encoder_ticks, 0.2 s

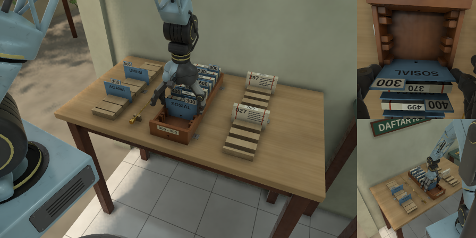R joints 24 32 18 122 -19 29 -89, 595 -77 77, 0 1 -100, -13 99 1, 121, tips 0 -74 176, 30 100 174, 0 71 178, -30 101 173. Torso joints 496. Base. Camera -18 -456 613, 65 41 -64, 52 -85 -2
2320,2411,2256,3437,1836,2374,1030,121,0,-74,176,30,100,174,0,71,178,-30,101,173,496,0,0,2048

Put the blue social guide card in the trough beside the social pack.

2317,2415,2253,3439,1832,2367,1033,121,0,-75,176,30,100,173,0,72,178,-30,101,173,496,0,0,2048
